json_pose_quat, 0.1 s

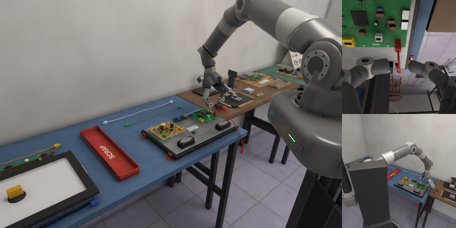R 199 -608 908, -24 19 -95, -77 -63 6, 30, tips 0 -28 158, 30 125 157, 0 25 160, -30 125 157. Base. Camera 441 544 1447, 0 -89 -46, -100 -1 3
{"arm": {"position": [0.199, -0.608, 0.908], "rotation": [0.037, -0.891, 0.426, 0.151], "gripper": 0.030, "thumb": [0.000, -0.028, 0.158], "index": [0.030, 0.125, 0.157], "middle": [0.000, 0.025, 0.160], "ring": [-0.030, 0.125, 0.157]}, "base": [0.000, 0.000, 0.000]}

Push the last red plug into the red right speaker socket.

{"arm": {"position": [0.200, -0.608, 0.917], "rotation": [0.038, -0.891, 0.426, 0.152], "index": [0.030, 0.125, 0.156]}}
